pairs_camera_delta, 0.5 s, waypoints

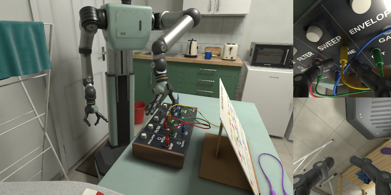R -390 190 1290, 0 97 24, 90 -10 43, 25, tips 0 -22 145, 23 102 129, 0 20 147, -23 102 129. L 104 68 861, 19 98 -5, 88 -14 46, 26, tips 0 23 145, 23 -102 129, 0 -21 147, -23 -103 129. Base. Camera 1281, 1 -93 -36

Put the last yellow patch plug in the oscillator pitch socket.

R: position x=+0 y=+0 z=+0 grip=+1 thumb thumb_x=+0 thumb_y=+0 thumb_z=+0 index index_x=+0 index_y=+0 index_z=+0 middle middle_x=+0 middle_y=+1 middle_z=+0 ring ring_x=+0 ring_y=+0 ring_z=+0 | L: position x=-21 y=-166 z=-19 grip=-1 thumb thumb_x=+0 thumb_y=+0 thumb_z=+0 index index_x=+0 index_y=+0 index_z=+0 middle middle_x=+0 middle_y=+0 middle_z=+0 ring ring_x=+0 ring_y=+0 ring_z=+0 | base forward=+0 left=+0 turn_left=+0.0
